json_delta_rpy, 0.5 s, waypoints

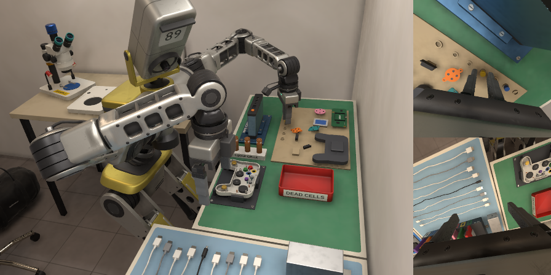R 354 -317 247, 0 0 -100, 0 100 0, 110. L 366 327 29, 0 0 -100, -47 88 0, 23. Base. Camera 607 -848 738, -37 75 -54, 92 39 -9

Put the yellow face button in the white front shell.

{"right": {"position": {"x": -0.1, "y": -0.3, "z": -0.1}}, "left": {"position": {"x": -0.9, "y": -0.2, "z": -1.2}, "grip": 0.11}}
